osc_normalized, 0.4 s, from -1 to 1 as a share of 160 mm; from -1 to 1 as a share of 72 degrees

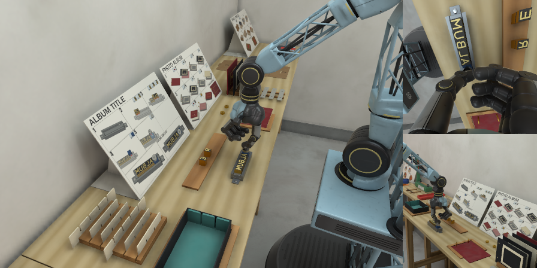R 457 72 72, 0 0 -100, 99 -15 0, 0, tips 0 1 175, 30 14 133, 0 15 132, -30 14 132. Base. Camera 209 931 681, 37 -75 -54, -90 -44 0

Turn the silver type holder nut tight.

[-0.034, -0.023, 0.003, -0.001, 0.003, -0.501, 1.00, 0.000, -0.006, 0.004, 0.000, 0.000, 0.000, 0.000, 0.000, 0.000, 0.000, 0.000, 0.000, 0.000, 0.000, 0.000]
